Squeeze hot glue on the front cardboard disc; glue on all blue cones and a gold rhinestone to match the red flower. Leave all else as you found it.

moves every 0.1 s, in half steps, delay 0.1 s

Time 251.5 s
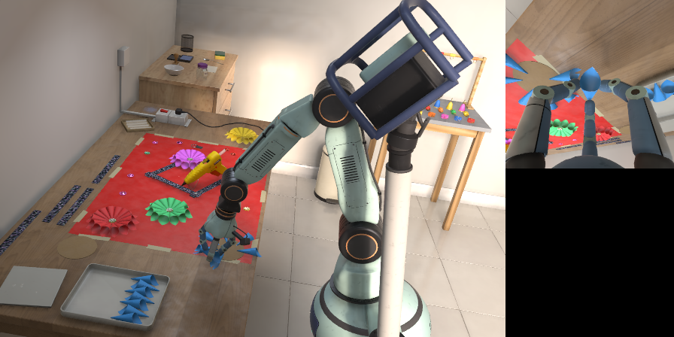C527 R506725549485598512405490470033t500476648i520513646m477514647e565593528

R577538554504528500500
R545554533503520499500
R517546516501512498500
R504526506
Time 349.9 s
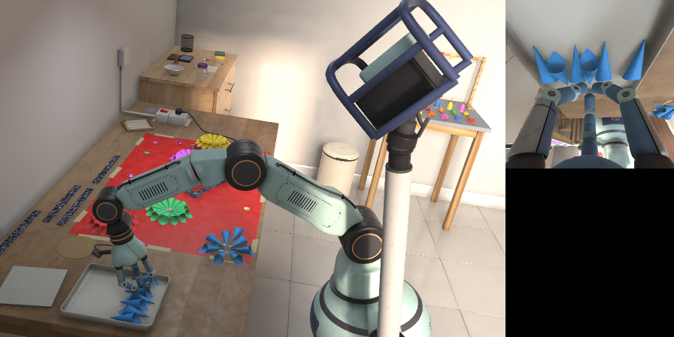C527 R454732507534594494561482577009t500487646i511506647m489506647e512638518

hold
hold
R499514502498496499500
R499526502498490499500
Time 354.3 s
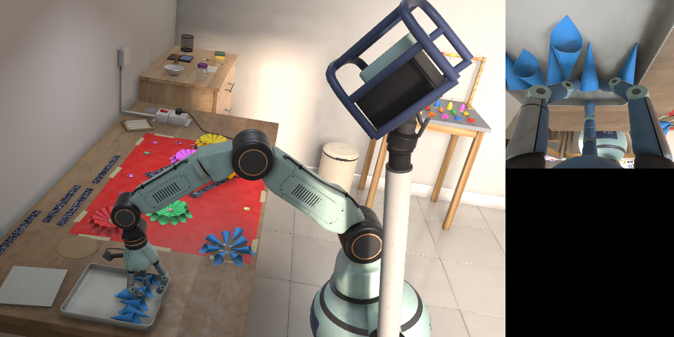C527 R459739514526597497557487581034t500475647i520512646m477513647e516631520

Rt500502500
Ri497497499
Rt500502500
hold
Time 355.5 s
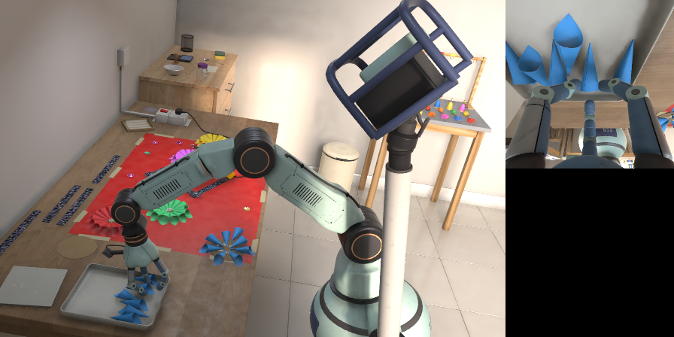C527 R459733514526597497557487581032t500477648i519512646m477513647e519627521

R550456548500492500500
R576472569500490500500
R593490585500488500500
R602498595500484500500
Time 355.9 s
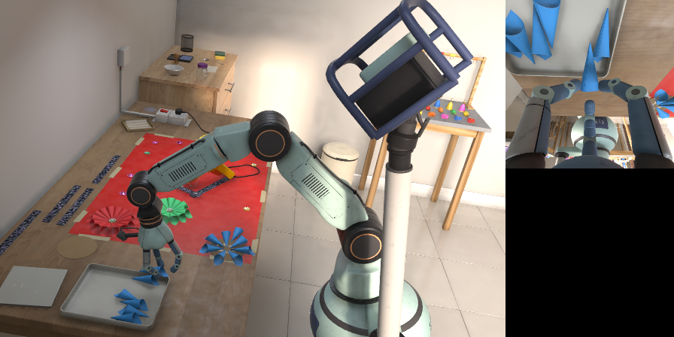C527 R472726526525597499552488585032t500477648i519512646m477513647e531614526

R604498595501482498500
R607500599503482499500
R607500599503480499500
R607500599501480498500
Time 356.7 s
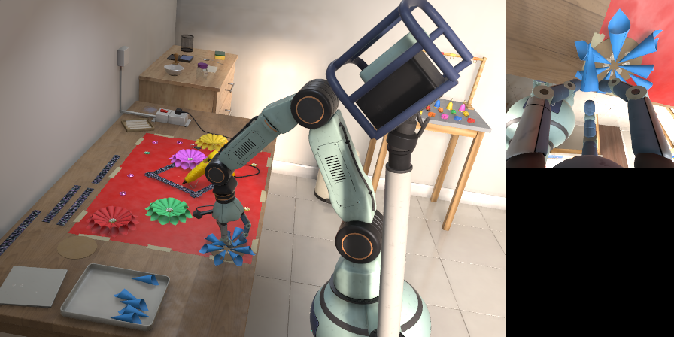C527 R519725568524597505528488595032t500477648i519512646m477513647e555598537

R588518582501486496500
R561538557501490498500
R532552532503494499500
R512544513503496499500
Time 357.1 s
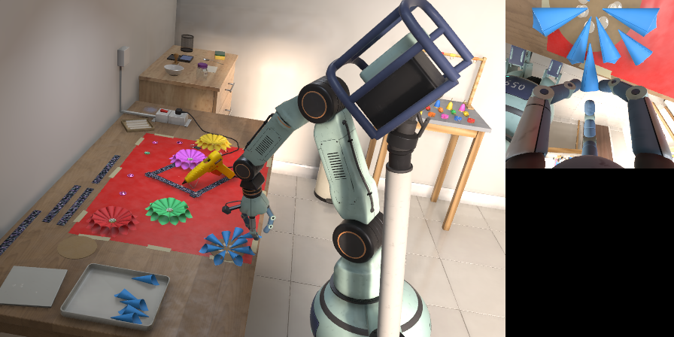C527 R535731583524597507519488597032t500477648i519512646m477513647e554600544

R502524505
R499510502
hold
hold
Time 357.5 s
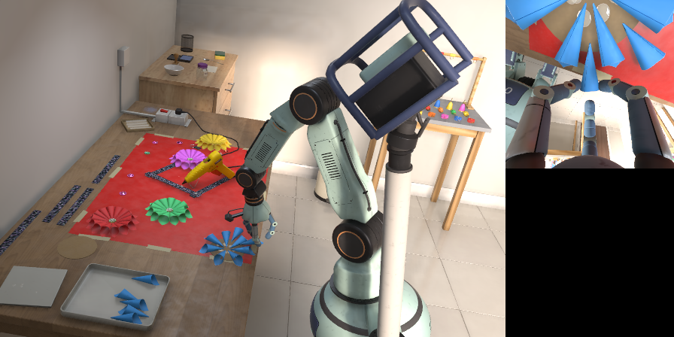C527 R536736584524597508518487598032t500477648i519512646m477513647e552601545

hold
R499508497500502500500
R499514497500504500500
R498516499
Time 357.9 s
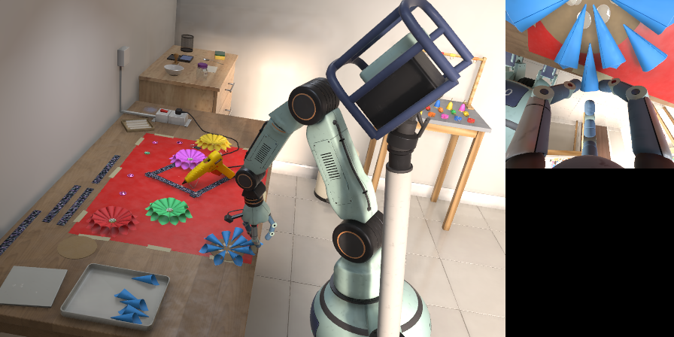C527 R536738584524597508519487597032t500477648i519512646m477513647e551602546

R500514500
R500508500
hold
hold
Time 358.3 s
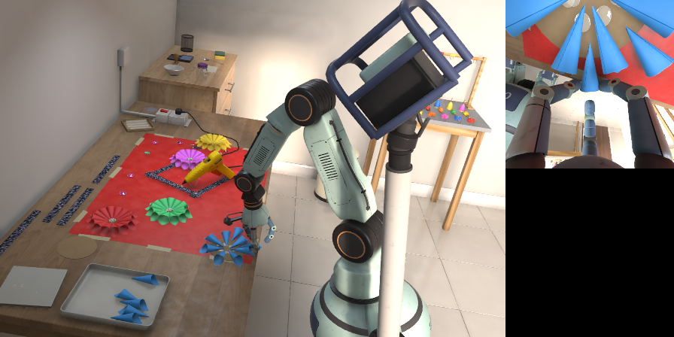C527 R536740584524597508519487597032t500477648i519512645m477513647e550603547

hold
hold
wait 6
Rt500501500i499499500
Rt500501500i500499500
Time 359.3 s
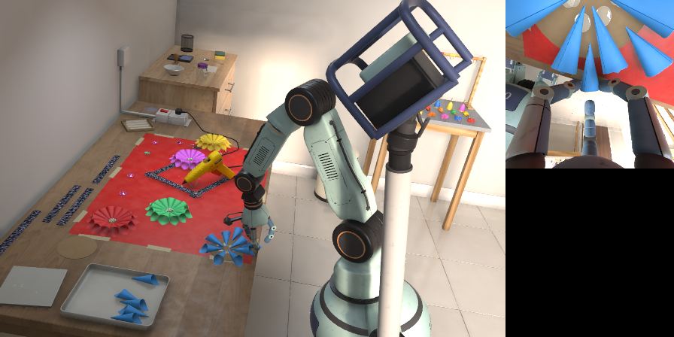C527 R536740584524597508519487597032t500477648i519512646m477513647e550603547

Rt500498500i502501500m498501500
Rt500496500i503502500
R500492500m500501500
R500480500t500496499i501501500m501500500
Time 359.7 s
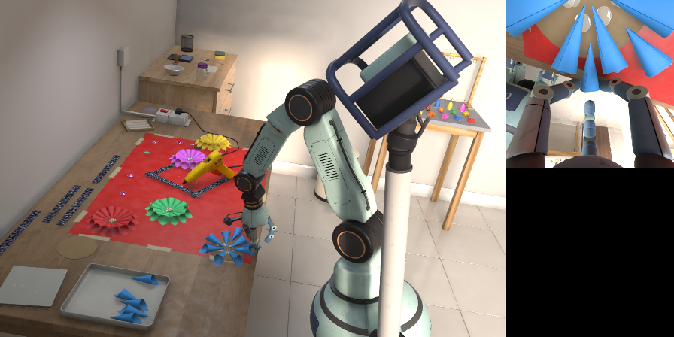C527 R536739584524597508519487597037t500474648i521513646m475514647e550603547

R501462498500498500500t500498499i501500500m501499500
R493448495498494499500t500500499i501500501
R469446475494480500500
R439454452490464503500
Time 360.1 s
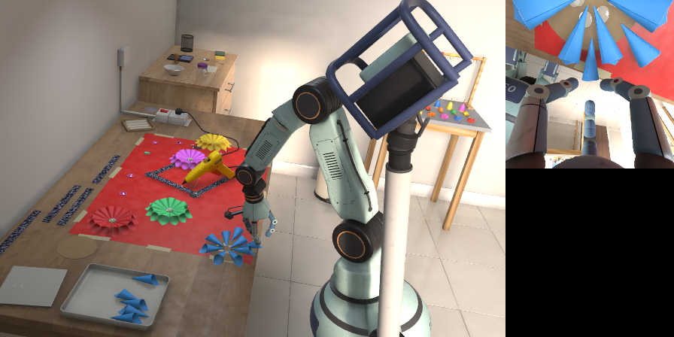C527 R534730583524597508515488598039t500472647i523514646m476514647e556598541

R411474432488444504500
R390490415483426504500
R379498404481412503500
R378500406483406506500
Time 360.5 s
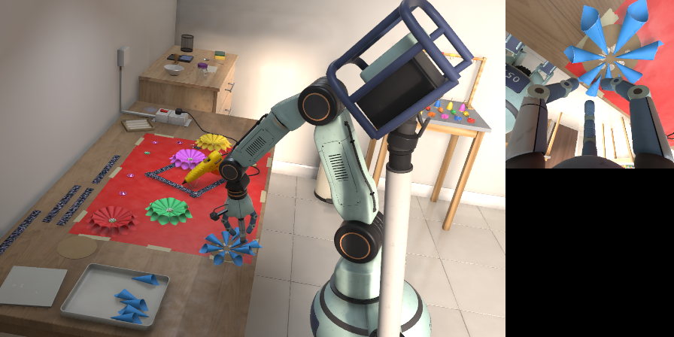C527 R513725567518598508469498595038t500472647i523514647m476513647e553599535

R378502406484402509500
R377502404486398509500
R375502403488394508500
R375500403490394509500
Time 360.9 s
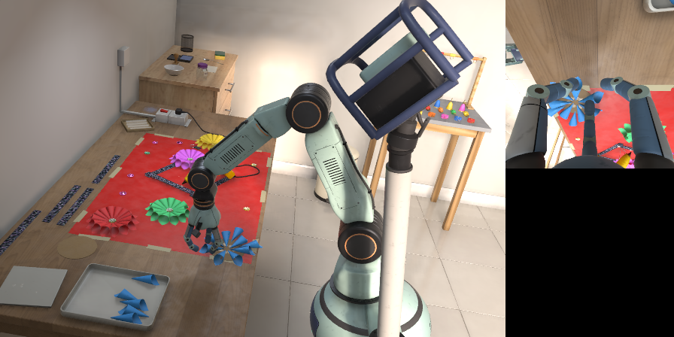C527 R486725546507599507412503547038t500472647i523514647m476513647e543604530

R378502406494398510500
R377502404496400509500
R376504405501408509500
R383510410501420509500
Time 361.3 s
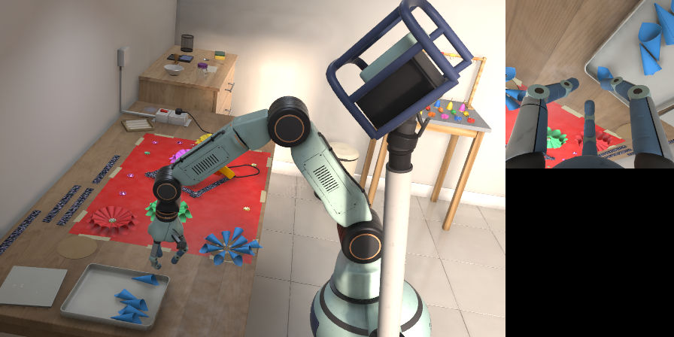C527 R459725525498600505404499474038t500472647i523514647m476513647e530614523

R404526427501436509500
R429540446501454507500
R462536472500474504500
R486524492500488504500
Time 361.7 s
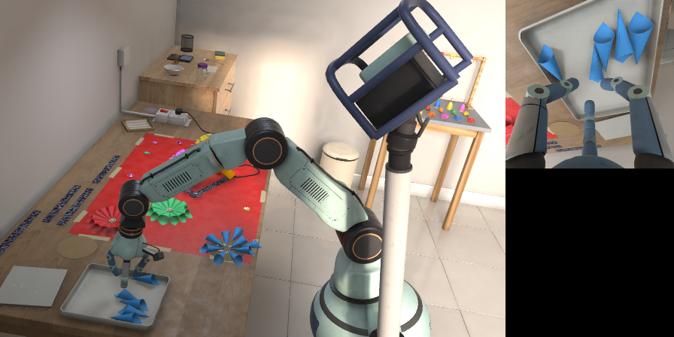C527 R441731511492600504423496436038t500473647i523514647m476513647e521625517

R497512501
hold
hold
R500500500
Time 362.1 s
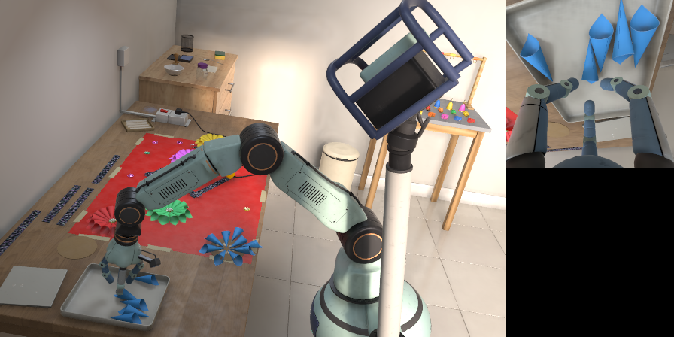C527 R440733511490599504425495434038t500472647i523514647m476513647e520625517

R500502500
R500514500
R498524499
R498526499
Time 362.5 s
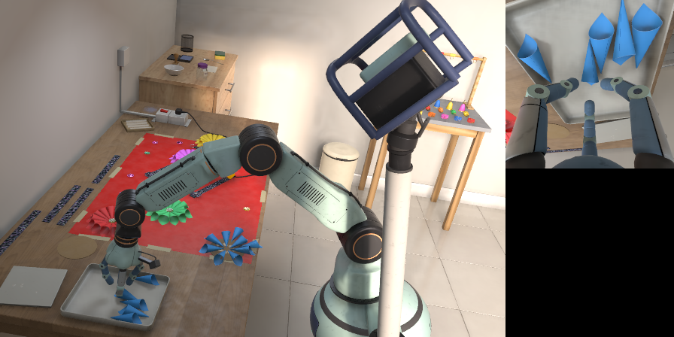C527 R440736510490599504425495434038t500472647i523514647m476513647e519627517

R500522500
R500516500
R500510500
hold
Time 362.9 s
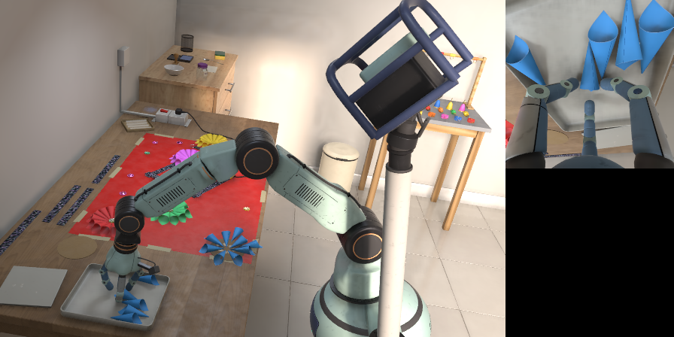C527 R440740510490599504425495434038t500472647i523514647m476513647e518629517

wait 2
Rt500502500i499499500
Ri497498499
Rt500502500
Rt500502500i497498499
Rt500502500i497498499
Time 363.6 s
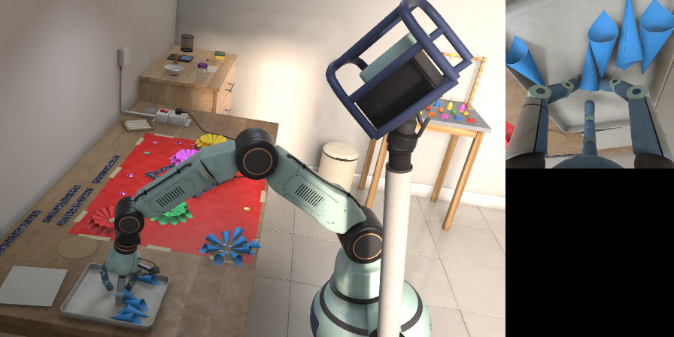C527 R440740510490599504425495434035t500475647i521512646m476513647e518629517

Rt500502500i497498499
Rt500502500i497498499
Rt500502500i497498499
hold
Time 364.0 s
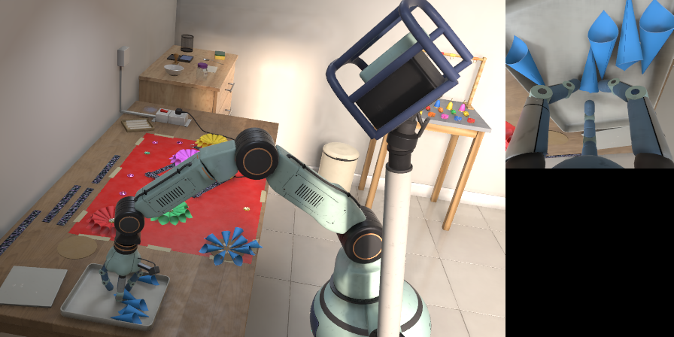C527 R440740510490599504425495434033t500476647i519511645m476513647e518629517

Rt500502500
Ri498497499
Ri499497499
R500498500
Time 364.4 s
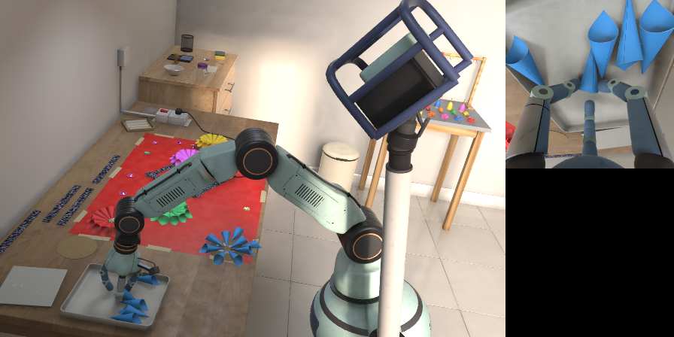C527 R440740510490599504425495434032t500476648i518511645m476513647e518629517

R500492500
R500482500
R502466501498502499500
R506452502498506499500
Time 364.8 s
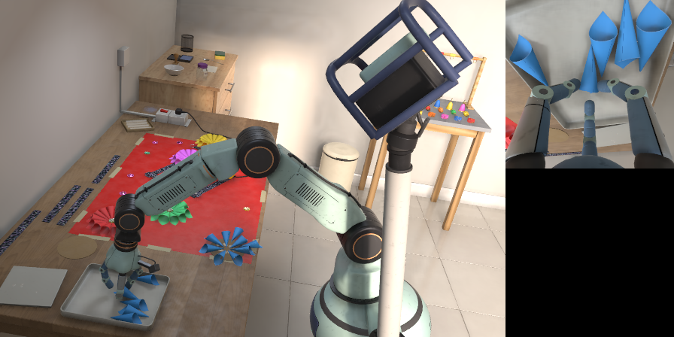C527 R440735510490599503425495434032t500476648i519511645m476513647e520627517

R526448515498524499500
R553454530494546498500
R580468547493570497500
R598486556491586496500
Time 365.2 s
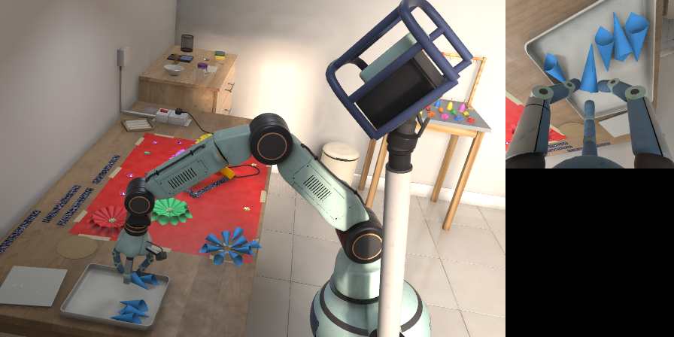C527 R451726517492600503407493463032t500476648i519511645m476513647e529615521

R602496558491594496500
R600498557491598494500
R593500552492596493500
R588502550494596493500
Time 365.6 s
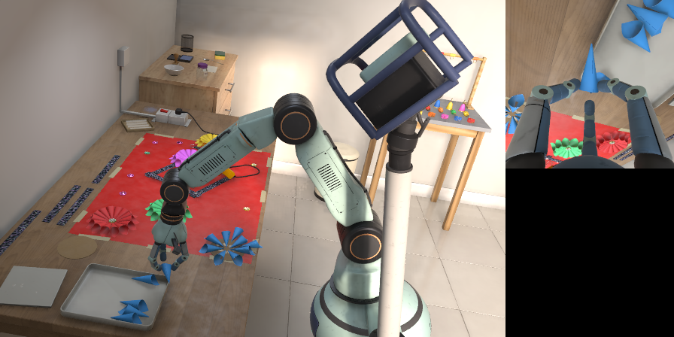C527 R473725529496600500406496534032t500476648i519511645m476513647e541605526

R588500550494600493500
R586500549497600492500
R586500549497600492500
R587500547497598490500
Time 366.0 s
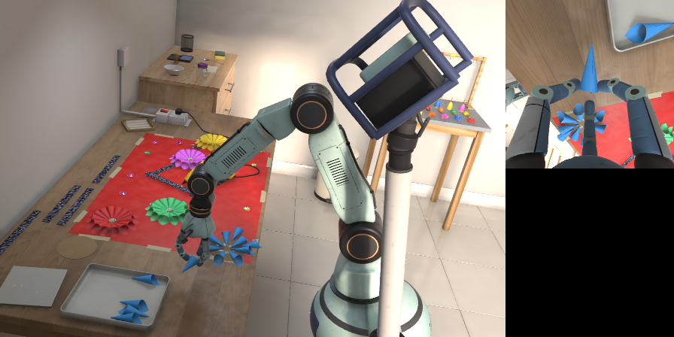C527 R492725539500600498455502589032t500476648i519511645m476513647e551599529

R588500550499598491500
R588500550502598490500
R591500551502596490500
R596502556502598490500
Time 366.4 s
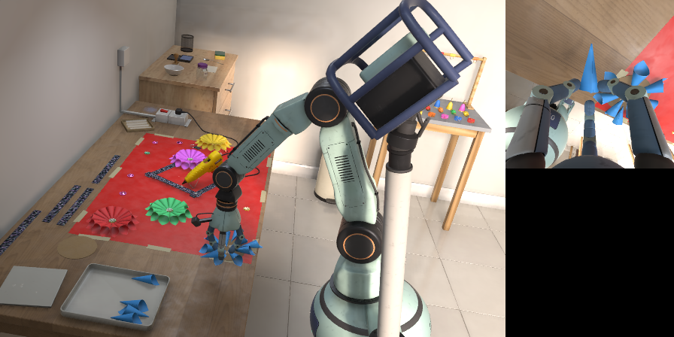C527 R512725550505600496528502596032t500476648i519511645m476513647e560595531

R598510556504592491500
R595520553504586489500
R565540537504568491500
R531554519505548493500
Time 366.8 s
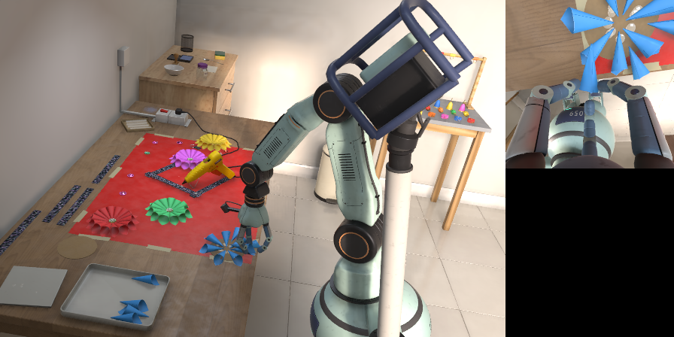C527 R531730560508600494580498560032t500476648i519511645m476513647e563594534

R512544509504526495500
R503526503501510496500
R500510500
hold
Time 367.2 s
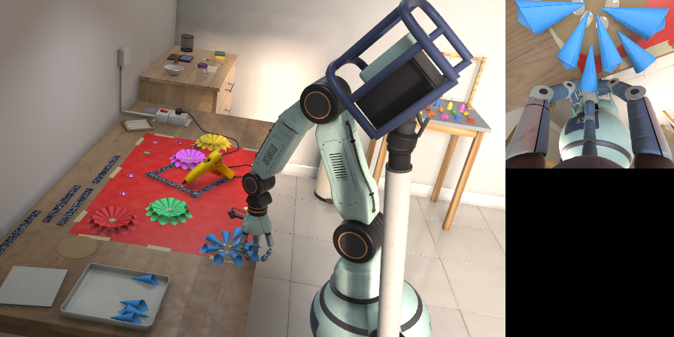C527 R533736562510599494587494550032t500476648i519511645m476513647e557597538

hold
R500508500
R500516500500502500500
R500516500
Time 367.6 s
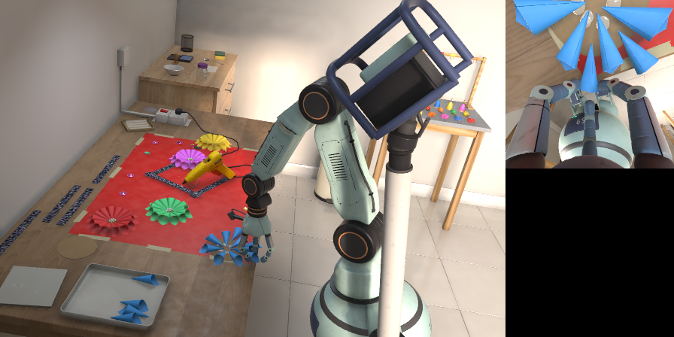C527 R533738562510599494587494549032t500476648i519511645m476513647e556598539

R500512500
R500508500
hold
R500500500
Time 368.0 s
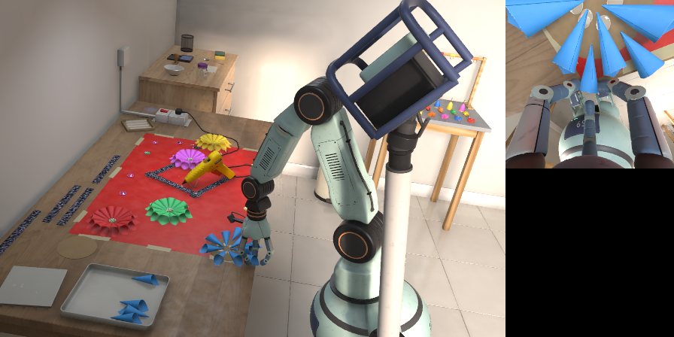C527 R533740562510599494587494549032t500476648i519510645m476513647e554599540

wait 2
Rt500501500i500499500
Rt500499500i501501500m499501500
Rt500496500i503502500m497502500
Rm499500500
R500492500t500497500m501499500
R500482500t500498499i501501501m502499500
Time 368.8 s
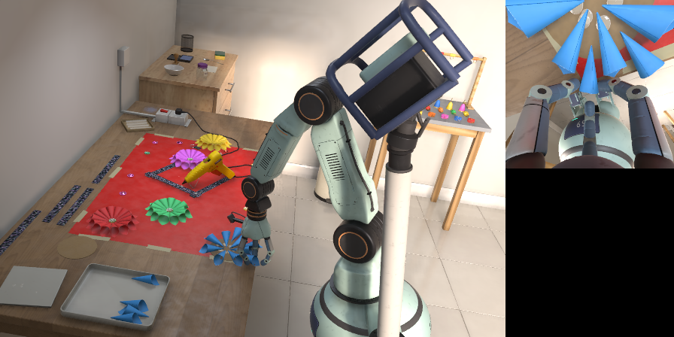C527 R533740562510599494587494549038t500473648i521512645m475514647e555598540

R500466500500498500500t500500499i502501501
R497452497499494502500
R481448484499474504500
R457452468498452506500
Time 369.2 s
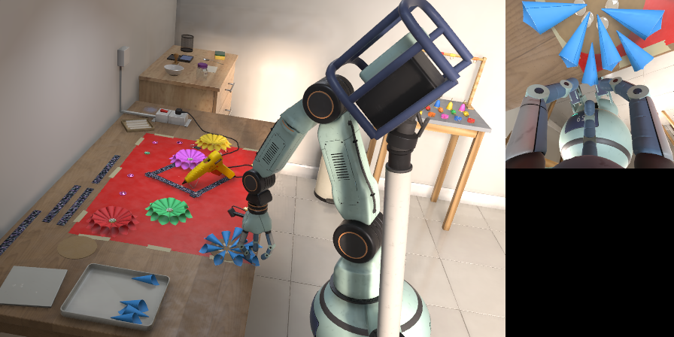C527 R532731561509599494585496553038t500472647i523513646m476513647e562594534

R432466449498428510500t500501500
R419484440497412512500
R413494437497404512500
R417498439500402511500
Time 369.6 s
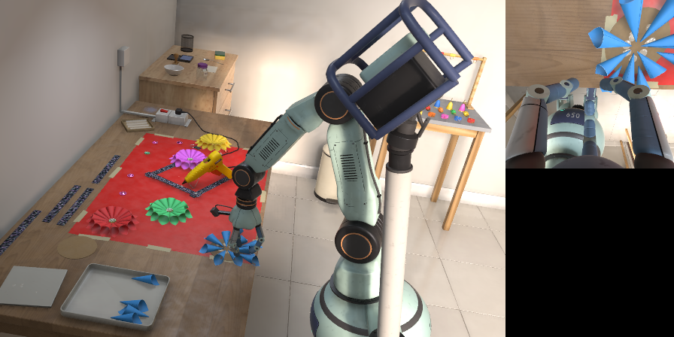C527 R517725550504600497542501591037t500473647i523513646m476513647e562594530

R422500443500402511500
R423500444502400512500
R427502445504402510500
R428500448504404510500
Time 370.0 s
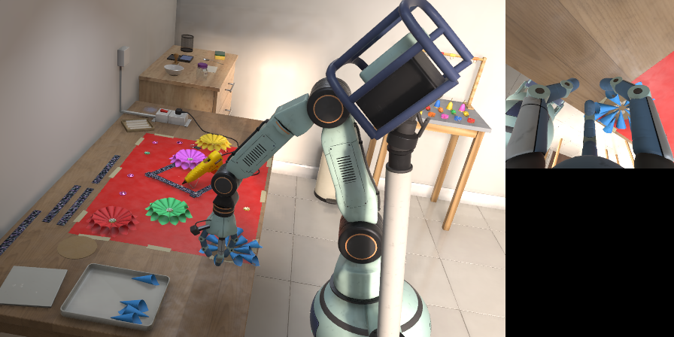C527 R499725537498600500468500595037t500473647i523513646m477513647e556596528

R430500448505404509500
R430500448509402510500
R428500448512402509500
R429500446512404507500
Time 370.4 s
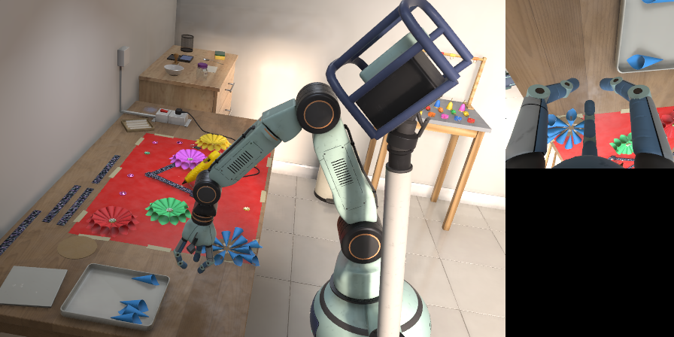C527 R483725526491600502413491549037t500473647i523513646m477513647e548600524

R423500444514404508500
R422500443514404508500
R415502438517402507500
R414508436519408506500
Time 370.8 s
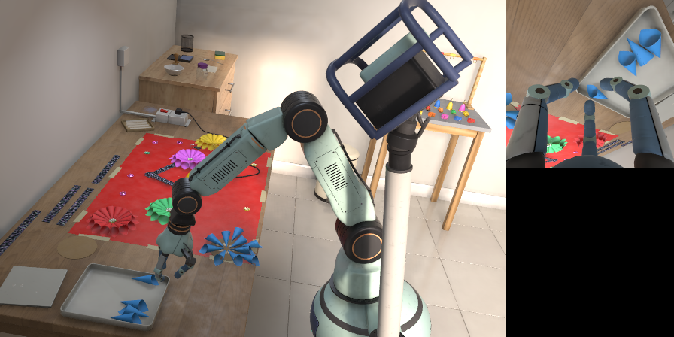C527 R466725514485599503404486476037t500473647i523513646m477513647e539606519

R425522444517422505500
R442536457514440503500
R468534477507464503500
R491520494501486503500
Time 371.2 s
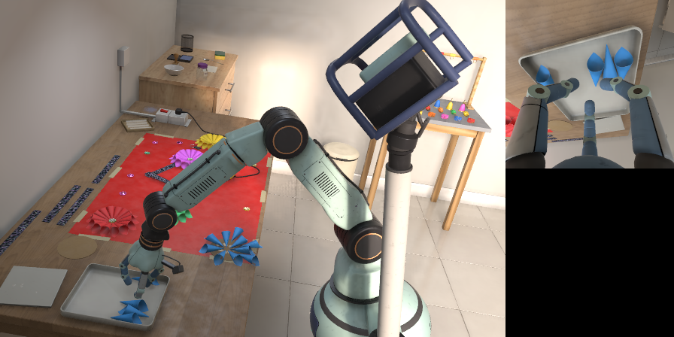C527 R451731503480598506430490429037t500473647i523513646m477513647e530615514

R502508501
hold
hold
hold
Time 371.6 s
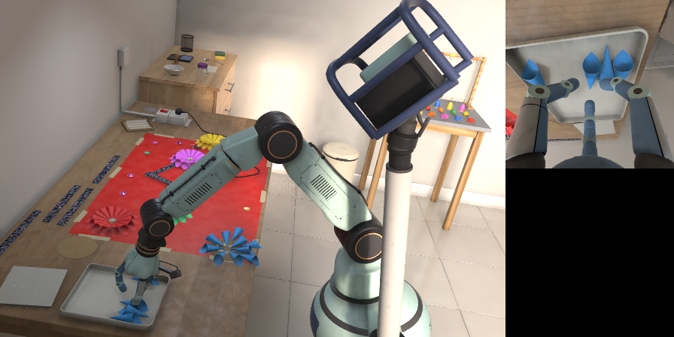C527 R451733502479598505433489427037t500473647i523513646m477513647e529615514

R500512506500506500500
R499524513500510500500
R499522513500504500500
R503514510501496498500
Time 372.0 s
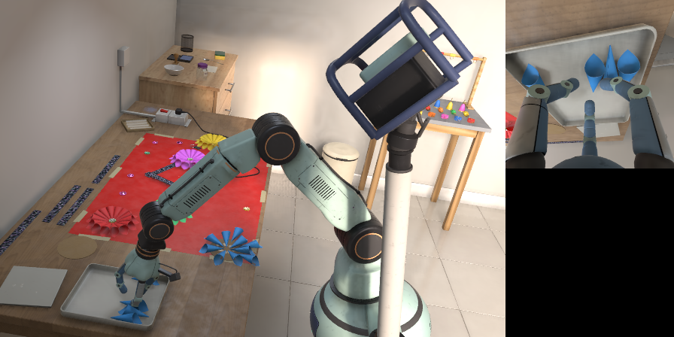C527 R451736504480598506430489430037t500473647i523513646m477513647e528617515

R506510507500494500500
R507508505500492500500
R507506505500492500500
R507506505500494500500
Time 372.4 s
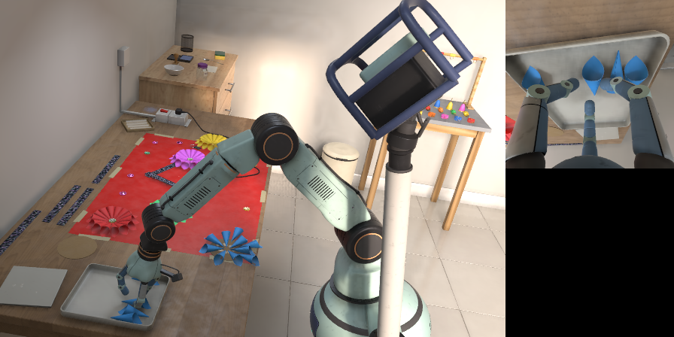C527 R452738506480598505434490426037t500473647i523513646m477513647e528617515

R504504500
R504504495
R507504494
R507504494
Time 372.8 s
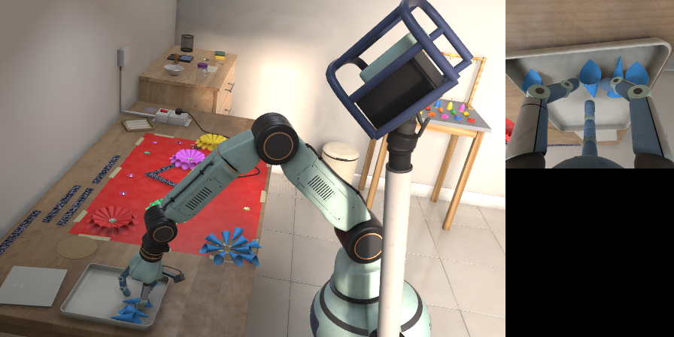C527 R453739505479598504435490425037t500473647i523513646m477513647e528617515

hold
hold
hold
R503500499500492500500
R505500498500484500500
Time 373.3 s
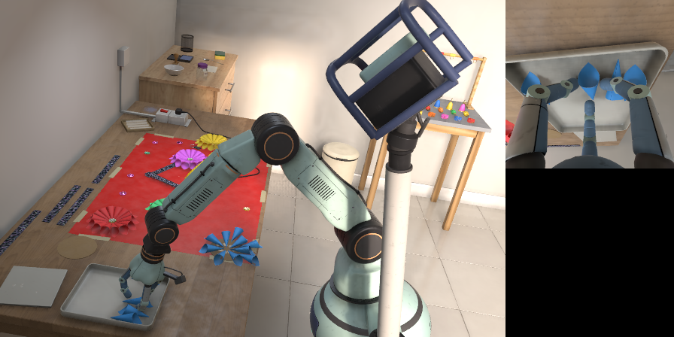C527 R454739505479598504435490425037t500473647i523513646m477513647e528617515

R506500496500482500500
R504500495500486500500
R503500499500492500500
hold
